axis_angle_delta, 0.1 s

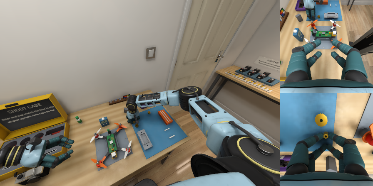R 510 -156 824, 9 0 -100, 1 100 0, 8, tips 19 -13 131, 19 11 131, -19 7 131, -19 -5 132. L 394 193 989, -2 -79 -62, -100 2 0, 26, tips 19 21 131, 19 -21 131, -19 -21 131, -19 21 131. Base. Camera 130 -35 1456, 67 -32 -67, -42 -91 0

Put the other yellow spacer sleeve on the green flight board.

right position: 0.1 0.0 1.3; gripper: 0.0; thumb: 0.0 0.7 -0.2; index: 0.0 -0.9 -0.4; middle: 0.0 -0.9 -0.4; ring: 0.0 1.1 -0.5
left position: 0.0 0.0 0.0; rotation: 0.16 -0.98 0.06 0.1; gripper: 2.5; thumb: 0.0 0.0 0.0; index: 0.0 0.0 0.0; middle: 0.0 -0.1 0.0; ring: 0.0 0.1 0.0
base: 0.0 0.0 0.0
